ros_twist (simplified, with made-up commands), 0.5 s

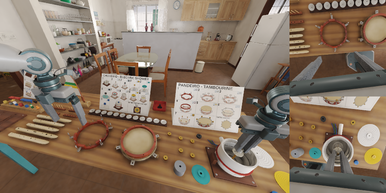R 454 -363 146, 0 0 -100, -6 -100 0, 18. L 419 397 237, 0 0 -100, 0 -100 0, 128. Base. Camera 142 13 583, 82 13 -55, 15 -99 0

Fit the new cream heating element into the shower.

right_twist: {linear: {x: -0.001, y: 0.001, z: -0.111}, angular: {x: 0.00, y: 0.00, z: 0.00}}
right_gripper: {position: 0.000}
left_twist: {linear: {x: 0.000, y: 0.000, z: 0.000}, angular: {x: 0.00, y: 0.00, z: 0.00}}
left_gripper: {position: 0.128}
cmd_vel: {linear: {x: 0.000, y: 0.000}, angular: {z: 0.000}}
